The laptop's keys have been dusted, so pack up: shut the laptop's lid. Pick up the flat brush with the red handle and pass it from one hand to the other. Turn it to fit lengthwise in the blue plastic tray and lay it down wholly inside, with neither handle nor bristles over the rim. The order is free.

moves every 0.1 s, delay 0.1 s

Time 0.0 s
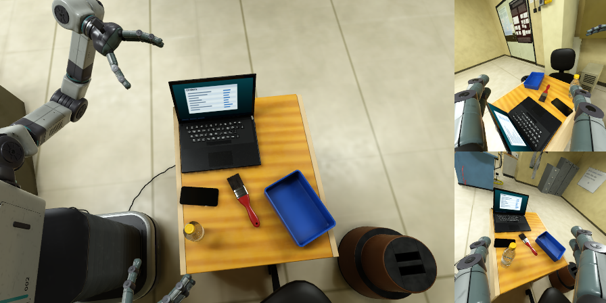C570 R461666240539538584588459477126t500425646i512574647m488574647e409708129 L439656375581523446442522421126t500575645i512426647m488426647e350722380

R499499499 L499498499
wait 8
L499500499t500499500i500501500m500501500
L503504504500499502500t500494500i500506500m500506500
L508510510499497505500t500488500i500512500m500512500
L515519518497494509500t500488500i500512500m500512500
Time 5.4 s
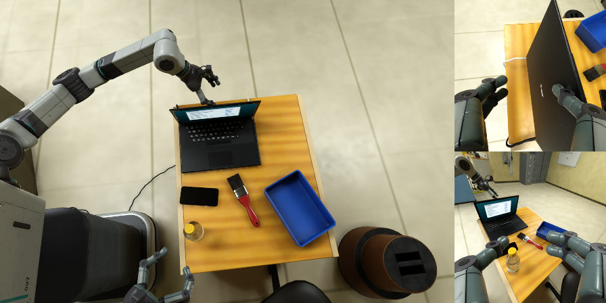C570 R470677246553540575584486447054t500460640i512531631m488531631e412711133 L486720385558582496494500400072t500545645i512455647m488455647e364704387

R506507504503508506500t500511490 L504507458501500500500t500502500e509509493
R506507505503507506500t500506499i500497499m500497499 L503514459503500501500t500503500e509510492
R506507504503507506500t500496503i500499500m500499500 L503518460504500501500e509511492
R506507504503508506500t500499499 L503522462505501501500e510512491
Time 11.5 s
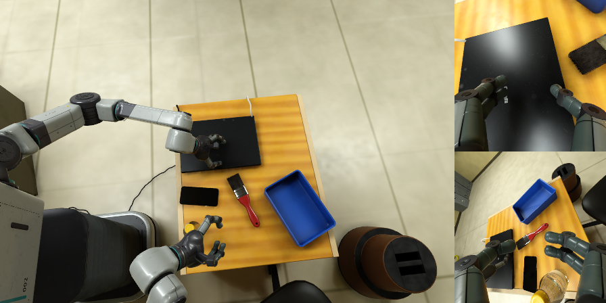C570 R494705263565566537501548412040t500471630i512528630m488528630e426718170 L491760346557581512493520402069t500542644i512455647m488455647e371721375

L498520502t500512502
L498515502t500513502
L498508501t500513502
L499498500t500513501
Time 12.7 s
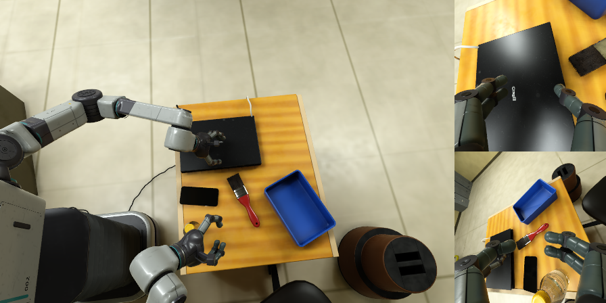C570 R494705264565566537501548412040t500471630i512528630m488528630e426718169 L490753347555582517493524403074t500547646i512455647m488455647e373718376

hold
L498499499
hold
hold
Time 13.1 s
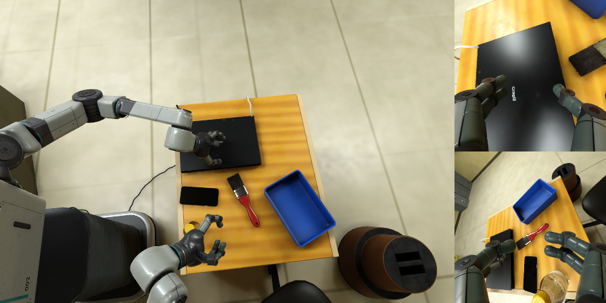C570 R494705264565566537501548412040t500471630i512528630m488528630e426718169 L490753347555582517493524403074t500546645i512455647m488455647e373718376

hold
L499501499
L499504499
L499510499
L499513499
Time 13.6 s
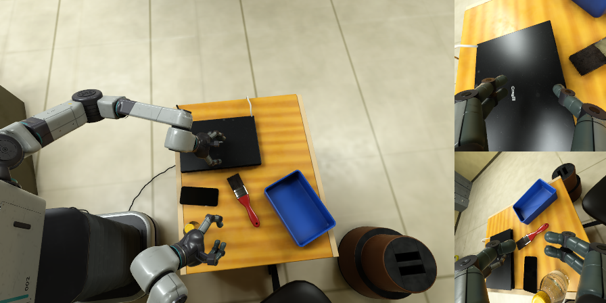C570 R494705264565566537501548412040t500471630i512528630m488528630e426718169 L490754347555582517493524403074t500546645i512455647m488455647e373718376

L499514499e499508495
L499513499
L499516499500500500500
L500514499500500500500
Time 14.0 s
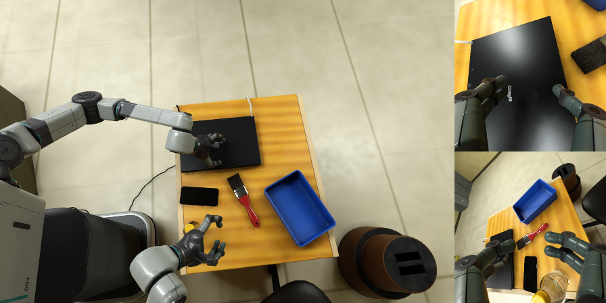C570 R494705264565566537501548412040t500471630i512528630m488528630e426718169 L490759346555582516493523403072t500545645i512455647m488455647e371720375

L499517501
L499520502t500504502
L499522502t500506502
L499523503
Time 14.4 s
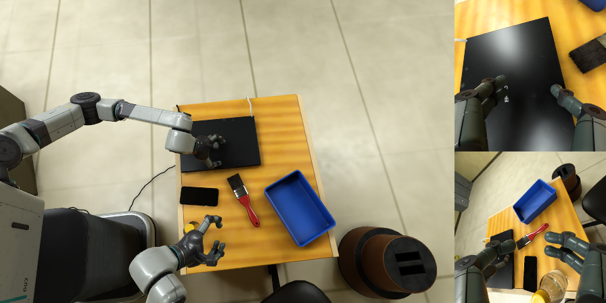C570 R494705263566566537501548412040t500471630i512528630m488528630e426718169 L490760346557581513493520402069t500541644i512455647m488455647e371721375

Lt500509503
Lt500510503
Lt500512503
Lt500513502
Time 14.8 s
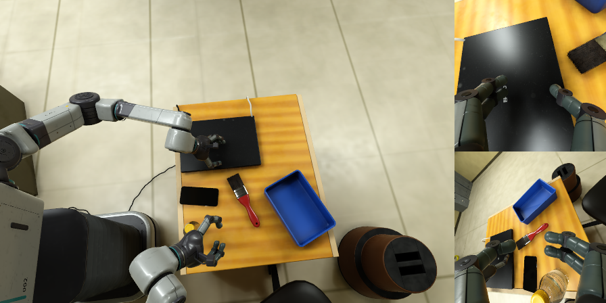C570 R494705263565566537501548412040t500471630i512528630m488528630e426718170 L490760346557581511493519402068t500540645i512455647m488455647e370721375

Lt500514502
L500522502t500514502
L500516502t500515502
L500508502t500516501
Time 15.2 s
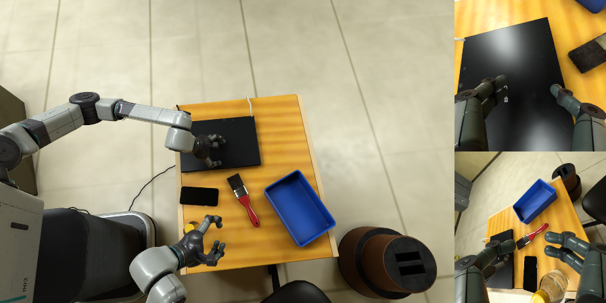C570 R494705264566566537501548412040t500471630i512528630m488528630e426718170 L490760346557581511493518402070t500542645i512455647m488455647e370721376

L500498501
L500488499t500514500
L499482498t500511499
L498478498t500499500
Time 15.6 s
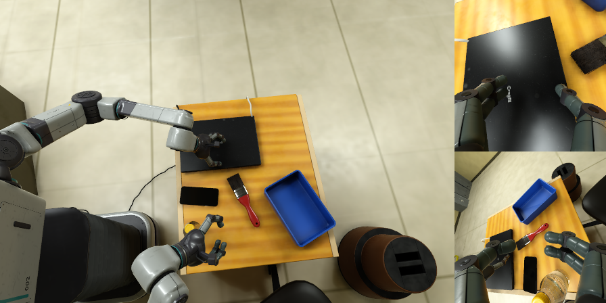C570 R495705264565566536501548412040t500471630i512528630m488528630e426718169 L491758347555582514493522403084t500556646i512455647m488455647e372719376

L497486499t500491500
R498499499 L498493499t500490500
Lt500492499
hold
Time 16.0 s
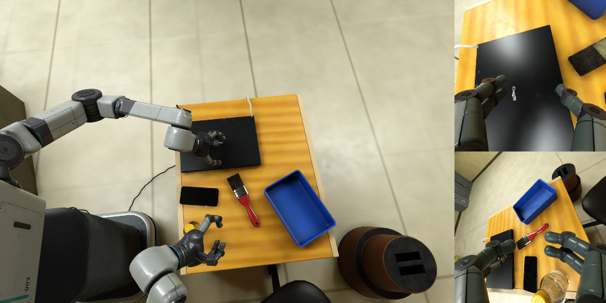C570 R494705264566566537501548412040t500471630i512528630m488528630e426718169 L490753347555582516493523403076t500549646i512455647m488455647e372718377

hold
hold
hold
L500499499
hold
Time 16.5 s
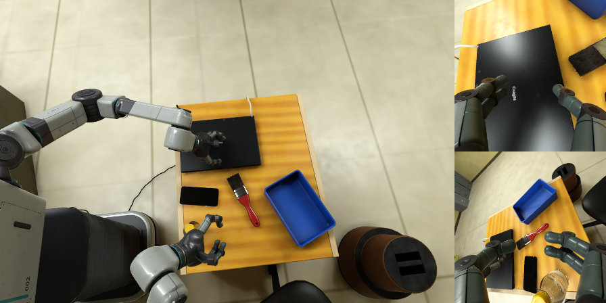C570 R494705264565566537501548412040t500471630i512528630m488528630e426718169 L490753347555582516493523403073t500546645i512455647m488455647e373718377

hold
hold
hold
R501502500501503502500 L500491498501501500500
R503505503502505504500 L501483497501502500500e506499497
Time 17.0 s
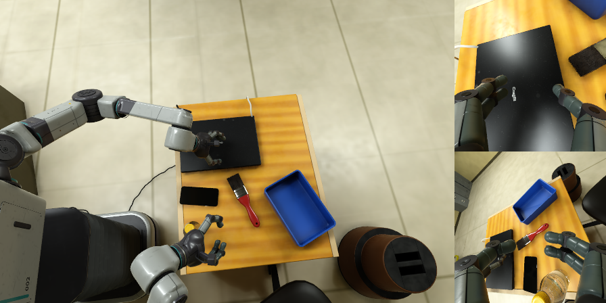C570 R495705264565566536500548412040t500471630i512528630m488528630e426718170 L490753347555582516493524403073t500546645i512455647m488455647e373718376

R507509506504508507500e505495511 L505474494503507500500e510496497
R511512507505511509500e508489510 L508470491505511500500e514493498
R513514508505513511500e510486512 L511468489506514500500e517491498
R513514509505514511500e510485514 L512469487507516501500e518491496
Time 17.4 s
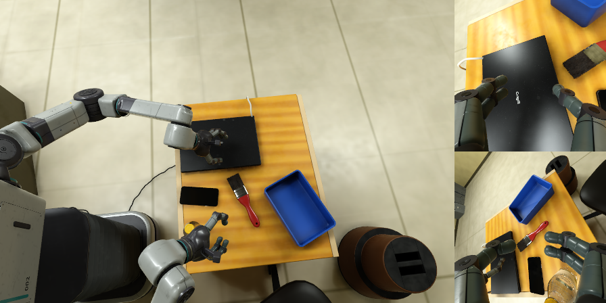C570 R499710267562571532483552416040t500471630i512528630m488528630e429714174 L493743344557581514482529406073t500546645i512455647m488455647e377715376

R513514509505514511500e510485514 L512470486507517501500
R513514509506514511500e509485514 L513469485507518500500
R513515509506513512500e508485515 L513469485507518500500
R513514509506513511500e507486516 L513469486507517500500
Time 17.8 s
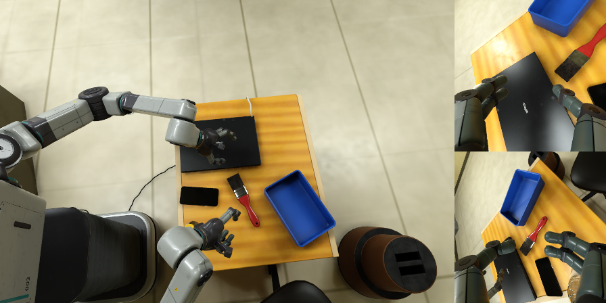C570 R504716271556579526459553426040t500471630i512528630m488528630e432708180 L499731339559580508460537416073t500546645i512455647m488455647e385710374

R513514509505514511500e505490520 L513470486508517500500
R513514509505514511500e503493523 L513470486508517500500
R513514509506513511500e503490523 L513470486507517500500
R514514509506513511500e504486521 L513469485507518500500
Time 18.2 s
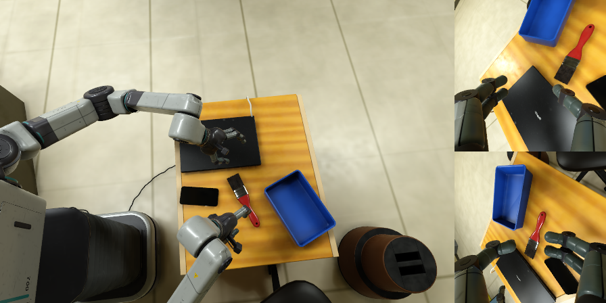C570 R510723275547586522437550440040t500471630i512528630m488528630e434704188 L505719333560580502441545433073t500546645i512455647m488455647e392705372

R513514508506513511500e503486522 L512470486507517500500
R512513507505513510500 L512472487507516500500
R509509506504510508500 L510477490505513500500
R505507504503507505500 L506484492504509500500
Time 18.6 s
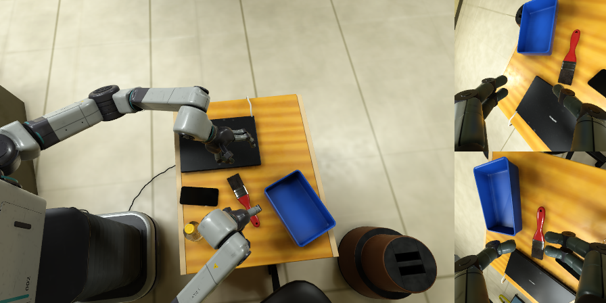C570 R516729279537591521420542457040t500471630i512528630m488528630e435699197 L510707328559580495427551454073t500546645i512455647m488455647e399699368

R502503501 L502491496502504500500
hold
R499498499500500500500 L499498498
hold
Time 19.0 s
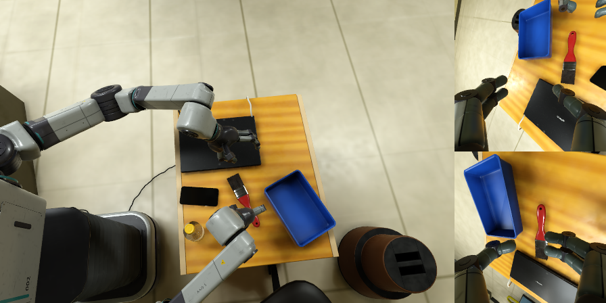C570 R517731280535591521417541462040t500471630i512528630m488528630e435698198 L512705326559581494425552460073t500546645i512455647m488455647e401698367

R499498499
hold
R499497498 L498498499
Re502502502 L498497499e504503498
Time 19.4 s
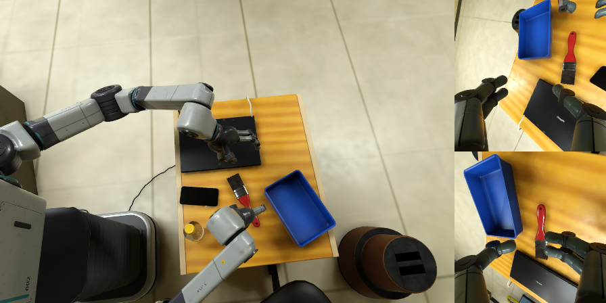C570 R517731280535591521417540462040t500471630i512528630m488528630e435698198 L511705326559581494425552459073t500546645i512455647m488455647e401698367

R498497499 Le505505498
Re504506502 Le507506498
Re505506501 L500496499e507506499
Re507510501 Le508508500
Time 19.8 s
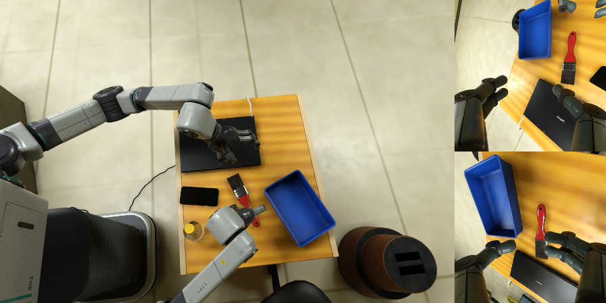C570 R517731280535591521417541462040t500471630i512528630m488528630e437701198 L511704326559581494425552459073t500546645i512455647m488455647e402700368

R499497498e508511501 Le509510500
Re509512501 Le511511499
Re510513501 L498496499e512513499
R499497499e510514502 Le513513499
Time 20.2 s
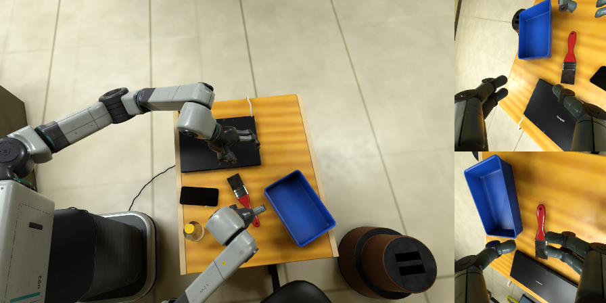C570 R517731280535591521417540462040t500471630i512528630m488528630e440707197 L511704326559581494425552459073t500546645i512455647m488455647e406705368

Re511516502 Le514514500
Re513517502 Le515515499
Re513517502 Le516516499
R499496499e513516503 Le517516499
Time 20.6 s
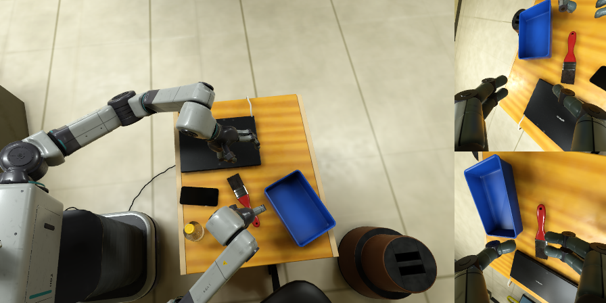C570 R517731280535591521417541462040t500471630i512528630m488528630e445714197 L511704326559581494425552459073t500546645i512455647m488455647e411712369

R498496499e513516503 L498496498e517515499
Re514517504 Le518516498
Re514517504 Le518516498
Re514517505 Le519516498
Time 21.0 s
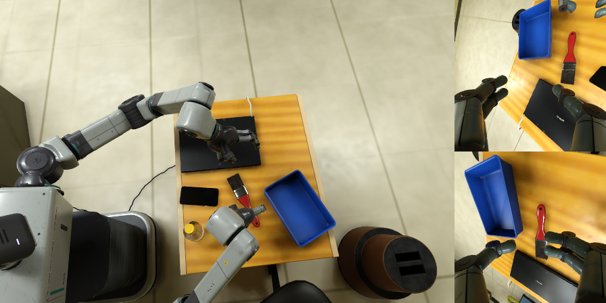C570 R517731280535591521417541462040t500471630i512528630m488528630e451722197 L511704326559581494425552459073t500546645i512455647m488455647e418718369

Re514517505 Le519516497
Re514516506 L499497499e519515497
Re514516506 Le519514497
Re514516506 Le519515496
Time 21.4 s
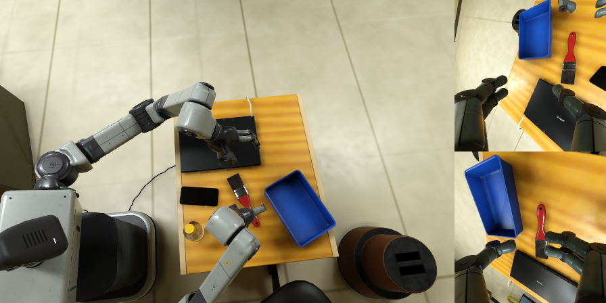C570 R517730280535591521417541462040t500471630i512528630m488528630e457729199 L511704326559581494425552459073t500546645i512455647m488455647e425724369

R499499499e514516507 Le519515496
Re513516507 L499499499e519514496
Re512515507 L499499499e518513496
R498499499e511513506 Le516512495
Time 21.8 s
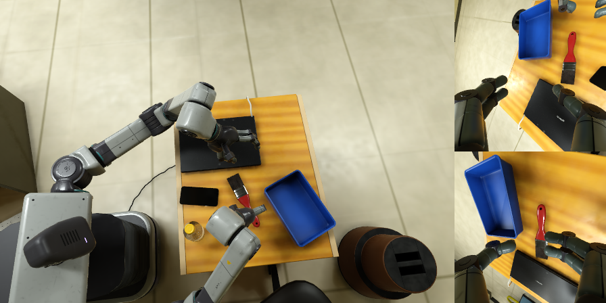C570 R517731280535591521417540462040t500471630i512528630m488528630e463736201 L511704326559581494425552459073t500546645i512455647m488455647e432730367

Re509509505 Le513509496
Re507508504 Le510507497
R499500499e506508504 L499500499e507506499
Re504507504 Le504504501
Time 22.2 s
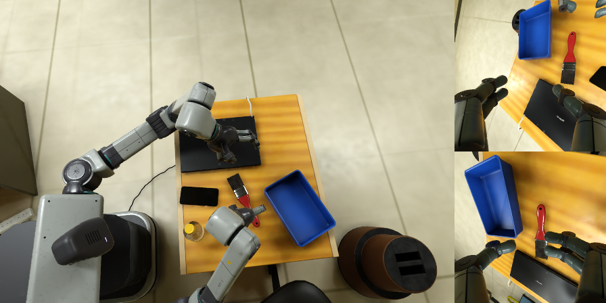C570 R517731280535591521417541462040t500471630i512528630m488528630e466739203 L511704326559581494425552459073t500546645i512455647m488455647e436732367

L500501499
R500501499
R499500499
hold
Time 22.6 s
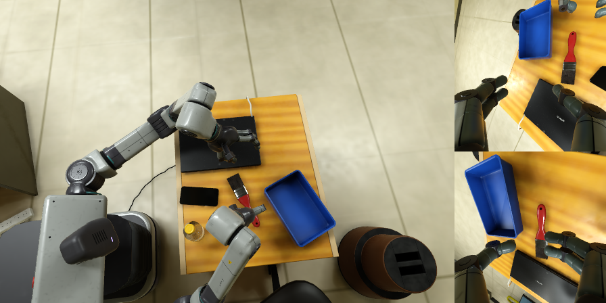C570 R517731280535591521417541462040t500471630i512528630m488528630e467739204 L511704326559581494425552459073t500546645i512455647m488455647e437732367

hold
hold
hold
R500503499499500503500
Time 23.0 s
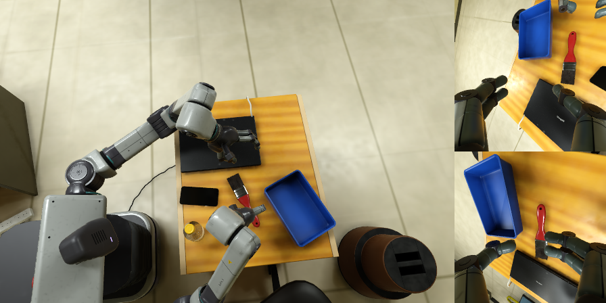C570 R517731280535591521417540462040t500471630i512528630m488528630e467740204 L511705326559581494425552459073t500546645i512455647m488455647e437733367

R502508501497500506500
R506514503494500509500e500487508
R508520504492500513500e499480512
R509523504491500515500e495477518
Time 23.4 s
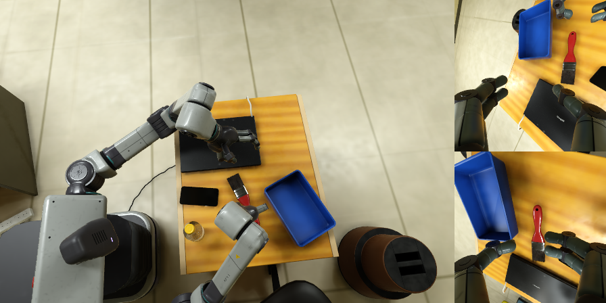C570 R519737281522597513413526459040t500471630i512528630m488528630e466735207 L511705326559581494425552459073t500546645i512455647m488455647e437733367

R508523505491500515500e491475525
R506525504492500513500e489477525
R506528502494500511500e489482523
R504524500496500507500e492490516
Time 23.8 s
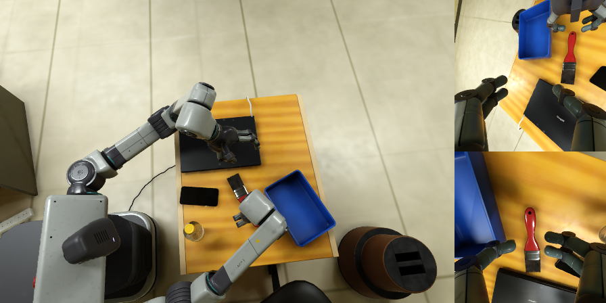C570 R522748283503600502410503457040t500471630i512528630m488528630e463725216 L511704326559581494425552459073t500546645i512455647m488455647e437733367

R501519499e497500508
R499511499
hold
R498499498500500500500
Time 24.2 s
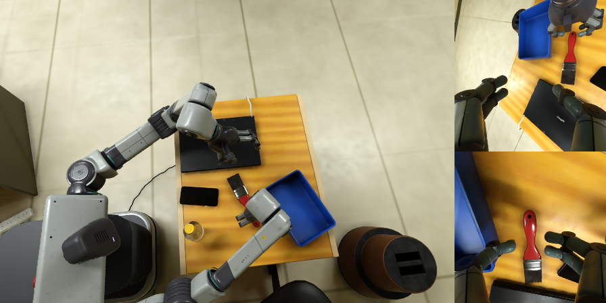C570 R523754283500600500410500457040t500471630i512528630m488528630e462726216 L511705326559581494425552459073t500546645i512455647m488455647e437733367

hold
hold
R497505499
R497513499
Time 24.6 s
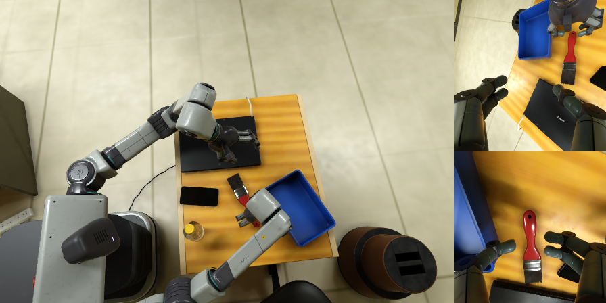C570 R523754283500600500410500457040t500471630i512528630m488528630e463727216 L511705326559581494425552459073t500546645i512455647m488455647e437733367

R498523499
R498529498
R498529498
R498523499
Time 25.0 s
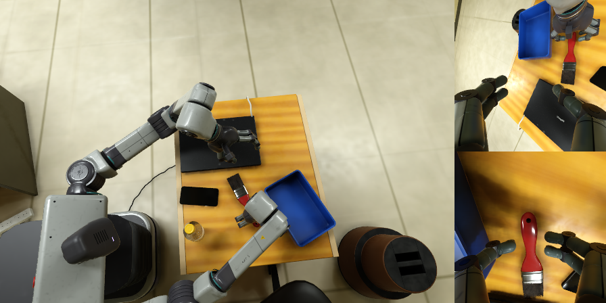C570 R523766283500600500410500457040t500471630i512528630m488528630e464735213 L512705326559581494425552459073t500546645i512455647m488455647e437733367

R498516499
R498512499
R498508498
R498505498
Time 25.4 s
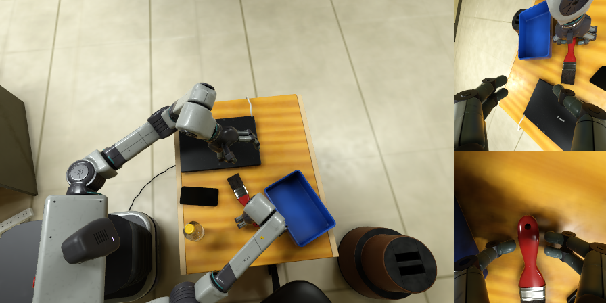C570 R522772283500600500410500457040t500471630i512528630m488528630e465739212 L511705326559581494425552459073t500546645i512455647m488455647e437733367

hold
hold
Rt500505500i500496501m500496501
hold
Ri500495501m500495501
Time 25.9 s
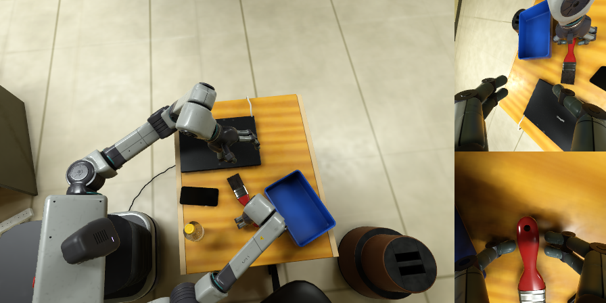C570 R522772283500600500410500457039t500471629i512528630m488528630e465739212 L511705326559581494425552459073t500546645i512455647m488455647e437733367

R499501499t500503500i500495500m500495500
Ri500495500m500495500
Rt500502500i500495500m500495500
Rt500500501i500498500m500495500
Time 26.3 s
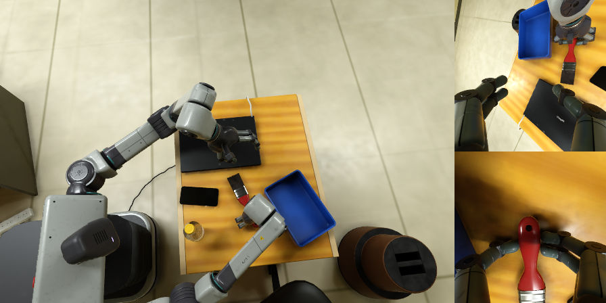C570 R522772283500600500410500457028t500476629i512522630m488521630e465739212 L511705326559581494425552459073t500546645i512455647m488455647e437733367

Rt500498500i500501500m500495500
Rt500499500i500500501m500501500
Rt500505498i500496499m500497499
R499500499t500511496i500492497m500494497
Rt500514493i500489495m500490495
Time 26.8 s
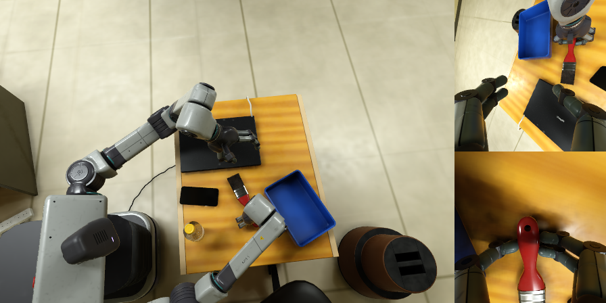C570 R522772283500600500410500457026t500476629i512520630m488519630e465739212 L511705326559581494425552459073t500546645i512455647m488455647e437733367

Rt500512494
Rt500513494i500488495m500489495
Ri500488496m500489496
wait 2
R499497499 L499499495e500499501
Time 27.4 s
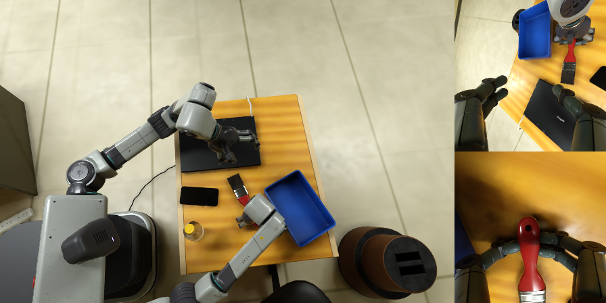C570 R522772283500600500410500457023t500478628i512520630m488518630e465739212 L511705326559581494425552459073t500546645i512455647m488455647e437733367

R499494499 L500500489e499497501
R498486499 L501502481499501500500e500496499
R498476498 L500502474e501495497
R499466497501500499500 L500504468498500499500e502493497
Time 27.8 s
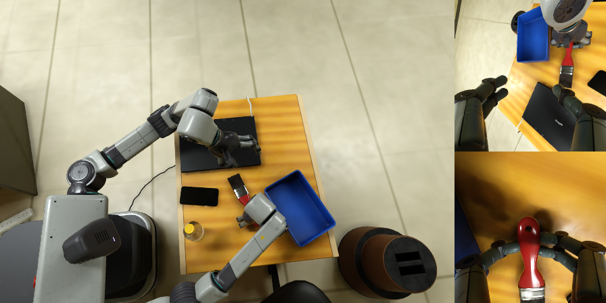C570 R522767283500600500410500457023t500478629i512520630m488518630e464736213 L512706320559581493424552460073t500546645i512455647m488455647e437730367

R502459495502500498500 L501506465e502491497
R509459489504499495500 L503506463498501500500e502487495
R516463483506498491500 L503505464e502487494
R521467477509498488500 L506507465498501500500e504490492
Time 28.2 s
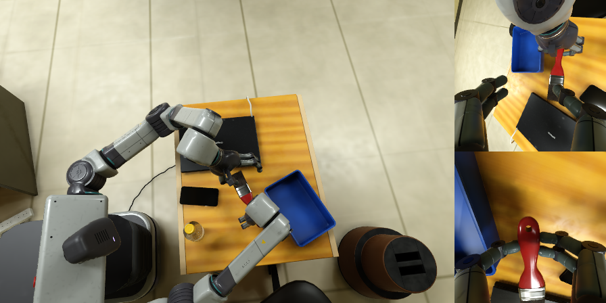C570 R527752279507600505411509456023t500478629i512520630m488518630e465728210 L513709305559580491424551459073t500546645i512455647m488455647e437724365

R524471475510498486500 L510509468
R527473474510498485500 L515510471
R527472475510497485500 L518511473
R526472474510497486500 L518511476
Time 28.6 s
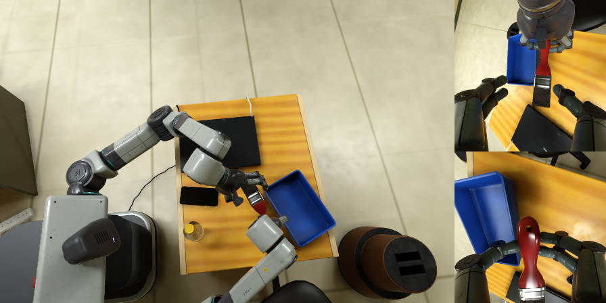C570 R538740270527594519416533456023t500478629i512520630m488518630e468729196 L519714293559580490424550458073t500546645i512455647m488455647e441723359

R524474476510498487500 L516509479
R518480482508498490500 L512507485
R512485487505499492500 L508504490
R505492494 L503501496
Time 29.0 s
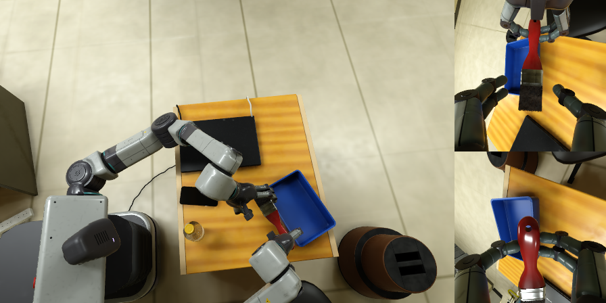C570 R546732262539587529423549458023t500478629i512520630m488518630e468730187 L524717286559580490424550458073t500546645i512455647m488455647e444723354

L500499499
R499498500501500500500
hold
hold
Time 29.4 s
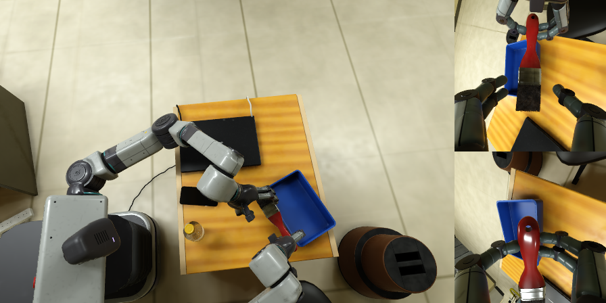C570 R548731261541586530424551459023t500478629i512520630m488518630e468731186 L525717286559580489424550458073t500546645i512455647m488455647e444724354

hold
hold
R498498501t500512495m500489494 L498497501
hold
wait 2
